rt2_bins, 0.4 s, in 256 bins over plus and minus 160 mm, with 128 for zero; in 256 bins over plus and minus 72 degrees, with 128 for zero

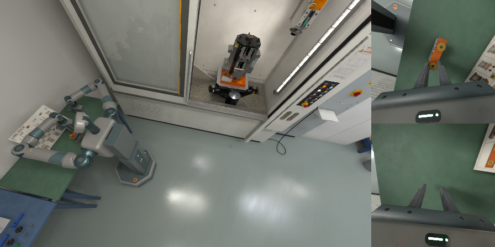R 580 -318 78, 0 0 -100, 100 -1 0, 46. L 502 -79 136, 0 0 -100, 88 47 0, 26. Base. Camera -731 395 1460, 5 -52 -85, -98 -18 5

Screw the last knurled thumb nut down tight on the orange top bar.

0 128 128 128 128 128 128 163 127 128 128 128 128 127 184 128 128 128
